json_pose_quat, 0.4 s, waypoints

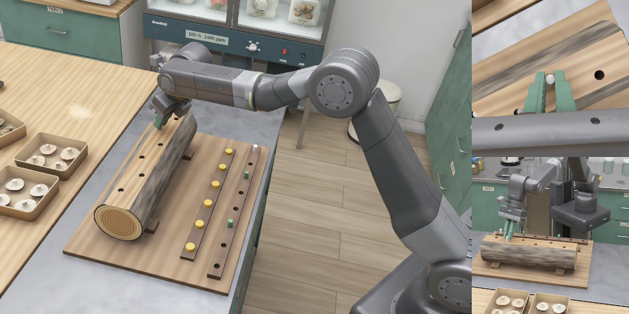R 259 -734 155, 11 -41 -91, -97 -26 0, 10. Camera 773 69 838, -54 -55 -64, -76 65 9
{"arm": {"position": [0.259, -0.734, 0.155], "rotation": [0.130, 0.774, -0.596, 0.172], "gripper": 0.010}}

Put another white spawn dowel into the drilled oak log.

{"arm": {"position": [0.259, -0.735, 0.147], "rotation": [0.130, 0.773, -0.598, 0.171], "gripper": 0.000}}
